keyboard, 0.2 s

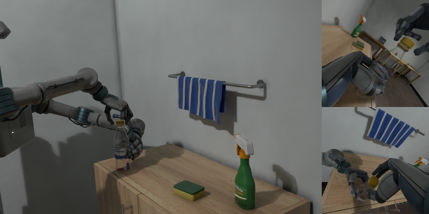R -184 346 1374, -2 97 26, 100 1 6, 43, tips 15 18 122, 24 76 123, 6 75 123, -9 31 78, -18 32 70. L -183 470 1381, -63 23 -74, -76 1 65, 56, tips 15 -15 122, 20 -88 123, 4 -83 123, -12 -84 120, -28 -84 106. Camera 561, -1 21 98, 100 5 0

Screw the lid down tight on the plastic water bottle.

R> s1 x1 thumb 0 -3 1 index 0 4 0 middle 0 4 0 ring 0 1 2 little 0 0 1 L> x16
